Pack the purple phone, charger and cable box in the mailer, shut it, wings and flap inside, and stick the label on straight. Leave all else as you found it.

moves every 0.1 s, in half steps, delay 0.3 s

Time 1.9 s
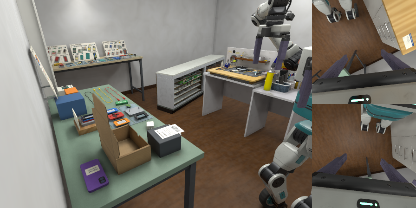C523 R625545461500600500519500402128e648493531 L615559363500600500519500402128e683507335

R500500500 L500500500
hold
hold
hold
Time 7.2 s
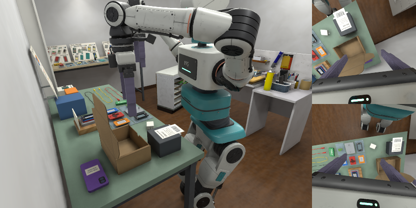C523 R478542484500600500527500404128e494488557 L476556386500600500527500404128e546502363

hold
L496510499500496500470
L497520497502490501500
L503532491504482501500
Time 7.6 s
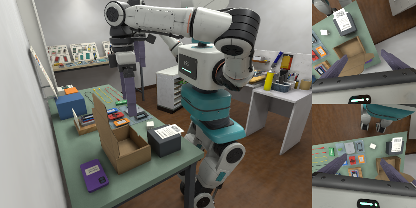C523 R478542485500600500527500404128e494488557 L476556387500600500527500404128e546502364

L512542483505474504500
L522552474505466504500
L533556467508458503500
L538558464509452503500
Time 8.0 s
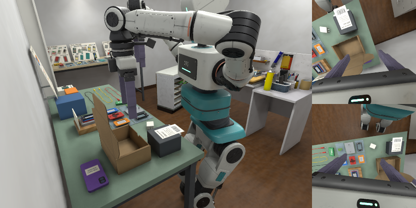C523 R478542485500600500527500404128e494488557 L476561386500600501535501406099e547504362

L538556463511450504500
L537554462512450502500
L530550462513450500500e548558470
L520548462513450500500e538560475
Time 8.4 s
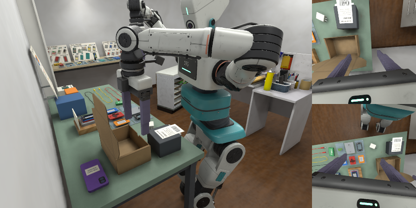C523 R478542485500600500527500404128e494488557 L482573379495600506562508422098e557512354

L511546462513450500500
L500542464513450498500
L487538466514452496500
L469536466516452497500
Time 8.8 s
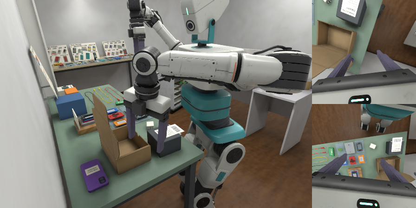C523 R478542485500600500527500404128e494488557 L489584371491599513586515452098e568524347

L454532469518452498500
L438530472518452496500
L424528474518454496500
L412526480518456496500e422494517
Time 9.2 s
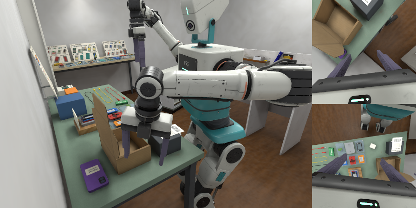C523 R478542485500600500527500404128e494488557 L486593363486597520598516489098e570529346

L405524486517458495500
L399522497515462495500
L399520509515468495500
L405522528510476495500
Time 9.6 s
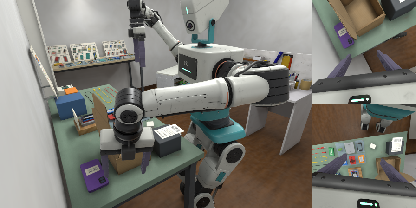C523 R478542485500600500527500404128e494488557 L470599357482594529596511526098e556528348

L415526549506484496500
L433530570501492498500
L453532581496500499500
L470536579e475498523
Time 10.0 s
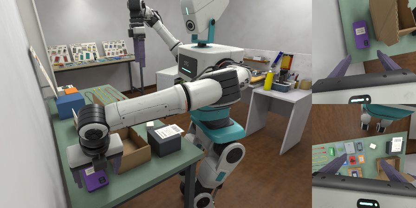C523 R478542484500600500527500404128e494488557 L449604359479592534587501550098e535532357

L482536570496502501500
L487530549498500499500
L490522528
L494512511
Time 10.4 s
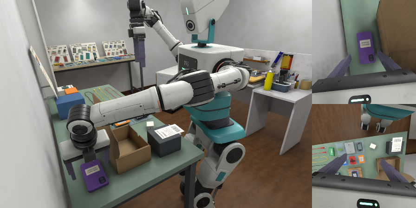C523 R478542485500600500527500404128e494488557 L438612375480592533585500552098e524535364

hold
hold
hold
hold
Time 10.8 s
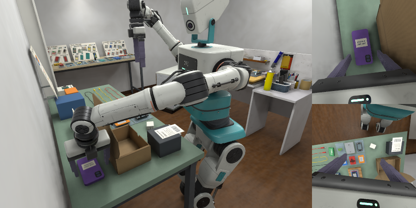C523 R478542485500600500527500404128e494488557 L435617382481593532585500552098e521536367

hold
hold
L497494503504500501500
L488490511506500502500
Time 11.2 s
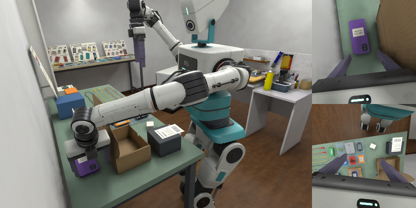C523 R478542485500600500527500404128e494488557 L436617382481593532585500552098e521536367

L472494526508500501500
L458502542509498499500
L458502549507498505500
L465502545507498511500
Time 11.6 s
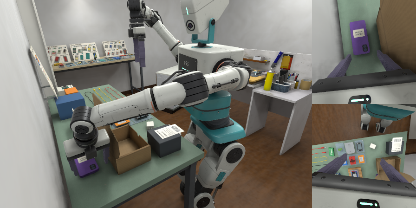C523 R478542485500600500527500404128e494488557 L434616383480592534585500552098e521536367

L482518528
L494536511
L497538501
L500530500
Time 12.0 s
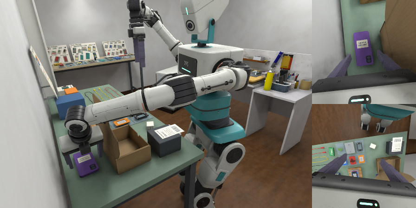C523 R478542485500600500527500404128e494488557 L426616393477589539585499553098e515540373

L500514500
hold
L498500499
L500500500499500502460
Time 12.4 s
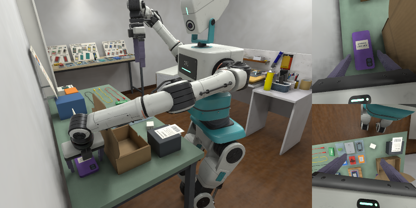C523 R478542485500600500527500404128e494488557 L425623394476589540585500553098e514545374

L500500500499500502460
L501500498500500500460
L500500500
L499500502500500500460
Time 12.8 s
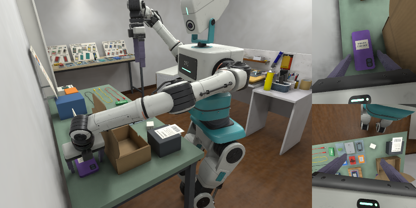C523 R478542485500600500527500404128e494488557 L425624394475588539585500553098e514545374

L500500500500500500460
L500500500500500500490
L500500500500500500490
L500500500500500500490
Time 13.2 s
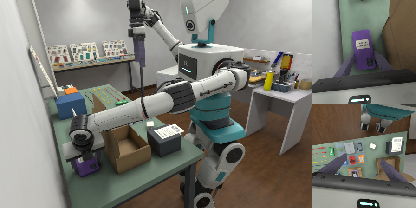C523 R478542485500600500527500404128e494488557 L425624394475588539585500553073e514545374

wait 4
L500488500
L501476496
L510464476
L524462455
L534466433502498501500
L542476423e537484462
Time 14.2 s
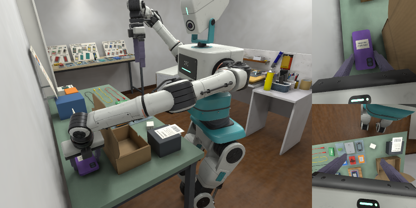C523 R478542485500600500527500404128e494488557 L426621394475589539585500553073e515543373

L545484418503500499500e535490468
L549488420
L553488421
L556488424
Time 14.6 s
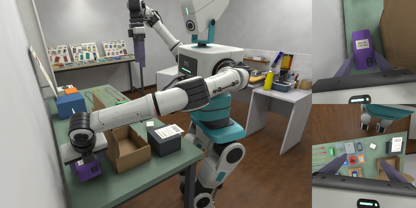C523 R478542485500600500527500404128e494488557 L433614379475588540584500554073e522539366

L562490431
L567490435
L575488443502498501500
L583486457
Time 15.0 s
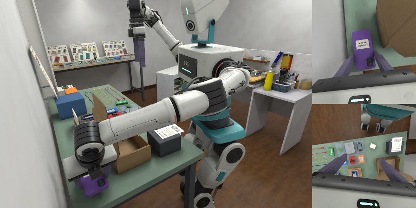C523 R478542485500600500527500404128e494488557 L445612361475588540584499554073e531539358

L589484476
L591480494e597484472
L588478514
L584476532
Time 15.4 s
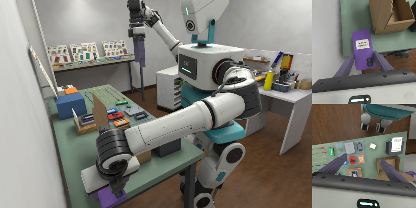C523 R478542484500600500527500404128e494488557 L463609350474588540584500555073e547537350

L576476550500500500500
L564476565
L547476578
L527478586
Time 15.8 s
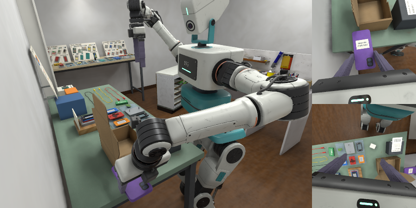C523 R478542485500600500527500404128e494488557 L481605354474588540584500555073e569536344

L504480591
L487482591502502501500
L473486590e464472500
L463488587
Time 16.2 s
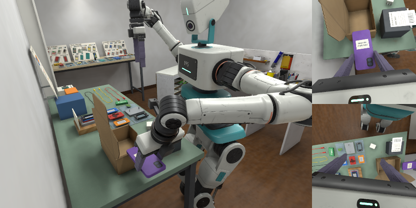C523 R478542485500600500527500404128e494488557 L490600372474588539584501555073e583540344

L454490583500500500500
L449494580
L444496576
L441498573502502501500e416468523
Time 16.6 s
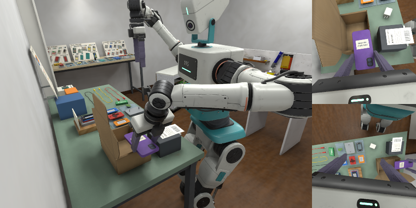C523 R478542485500600500527500404128e494488557 L484597391474588539584501554073e575535344

L439504566e416474528
L443508554e426482529
L458512534
L474512514
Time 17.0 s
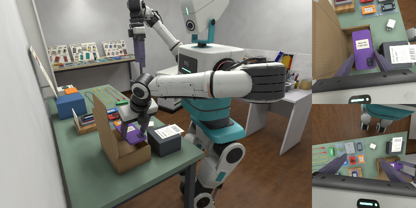C523 R478542485500600500527500404128e494488557 L471597408475588540585500553073e557527348

L486506504
hold
hold
hold
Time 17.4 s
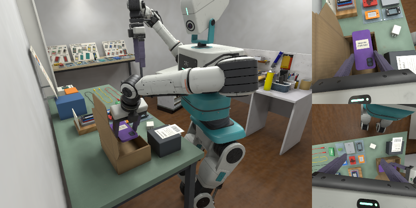C523 R478542485500600500527500404128e494488557 L463600414475588540584500553073e545525353

L506498489
L512502479
L512522472
L509544474
L502562482
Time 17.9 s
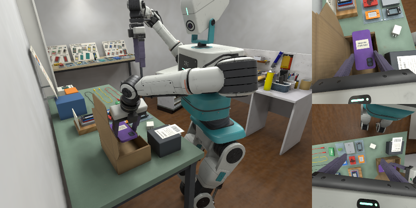C523 R478542485500600500527500404128e494488557 L463600414475588540584500553073e546525353

L498572493
L496568499
L498554499
L500536500e490506503
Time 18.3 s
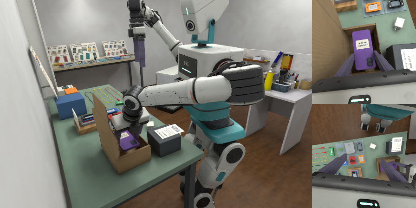C523 R478542485500600500527500404128e494488557 L465609408475588540585500553073e548530350

L500524500500500500510e493504502
L500510500e495500502
hold
hold
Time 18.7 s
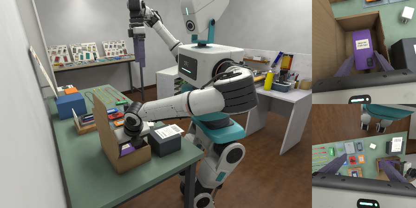C523 R478542484500600500527500404128e494488557 L465621408475588540585500553073e545534351

hold
hold
L500490500
L500474500
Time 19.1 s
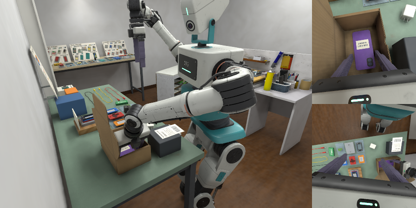C523 R478542485500600500527500404128e494488557 L464622408475588540585500553083e544534351

L500448500
L502426501
L508414503
L515412505498500499500
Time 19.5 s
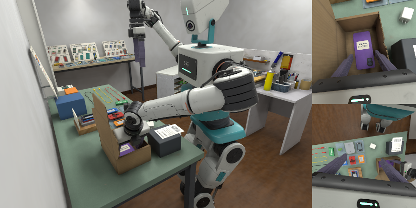C523 R478542485500600500527500404128e494488557 L464618408475588540585500553083e545533351

L528426504491500495500
L543440498484500490500
L557446488479498486500e518454508
L565444478474498483500
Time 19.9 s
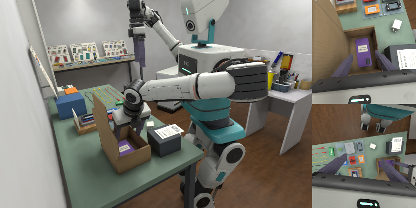C523 R478542485500600500527500404128e494488557 L467600409475589538584501554083e550527350

L557438471471500479500
L546432465471502479500
L539436467473502480500
L535446474474502483500
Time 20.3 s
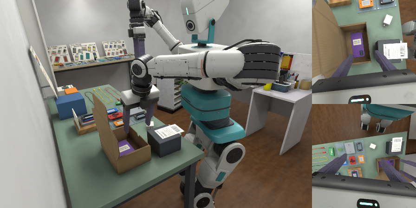C523 R478542485500600500527500404128e494488557 L479587406484596522584501554083e554518352

L527460482481500487500
L518474490490500492500
L510488495495500496500
L503496499e500490506
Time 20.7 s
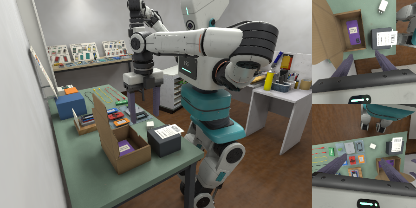C523 R478542485500600500527500404128e494488557 L488574399497600503585501553083e553509356

hold
hold
B500500501
B500500510
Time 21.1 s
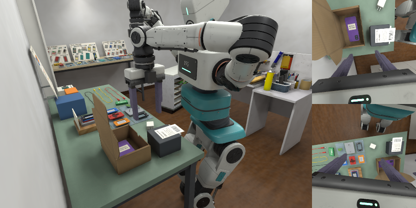C523 R478542485500600500527500404128e494488557 L490572398500600500584501554083e553506358

B500500526
R501500498 L501500498 B500500543
R501500496 B500500555
L503500499 B500500561
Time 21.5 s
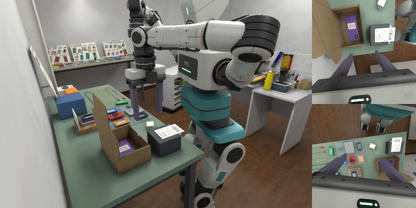C523 R478542483500600500529500404128e493488556 L491572397500600500583500555083e555506358

L503500499 B500500560
B500500554
B500500542
L497500501 B500500525
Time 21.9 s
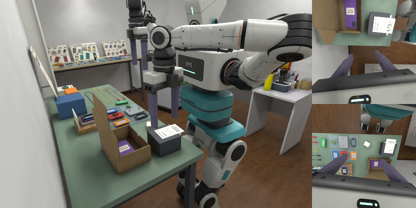C523 R479542467500600500545500411128e483488543 L507572384500600500573500569083e574506357

hold
R499500504 L497500503
hold
R500500500
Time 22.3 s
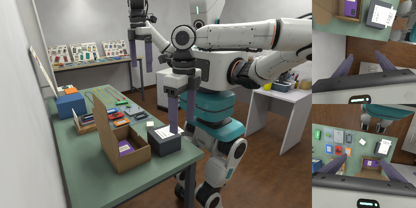C523 R482542457500600500555500416128e475488531 L518572377499600500565500576083e591506358

hold
hold
hold
R501510503500498500460
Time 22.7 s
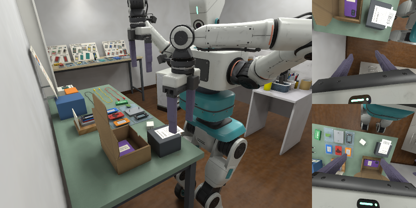C523 R482542457500600500554500416128e475488531 L518572378500600500565500576083e590506358

R503524503500494500460
R504548506500490500460
R506568508500484500460
R506582513500474500460e476526513
R508590513500466500474e475528510
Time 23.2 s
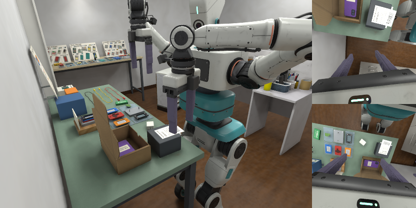C523 R482545458500600500556500417126e475489532 L518572378500600500565500576083e590506358

R508592513500460500500e472534507
R508590513500456500500e471538503
R509586512500454500500e472538501
R507582511500452500500e473538497
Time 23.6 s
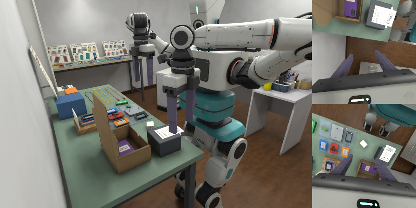C523 R483562460500600500570500429074e469495534 L518572378500600500565500576083e590506358

R507582511500452500500e474538495
R508584513500452500500e475540493
R508588513500454500500e475540491
R507590511500460500500e477542488
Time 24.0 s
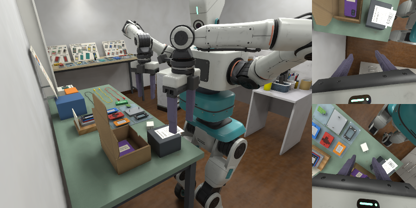C523 R485581463499600500591501458062e463503533 L518572378500600500565500576083e590506358

R506586508498468499500e482538485
R506576508498476499500
R504552506500486500500
R502530501500494500500
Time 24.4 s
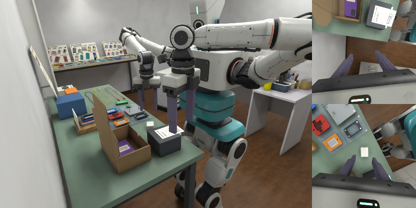C523 R487601465500600500600500491062e458512531 L518572378500600500565500576083e590506358

R498514499
hold
R500500500
hold
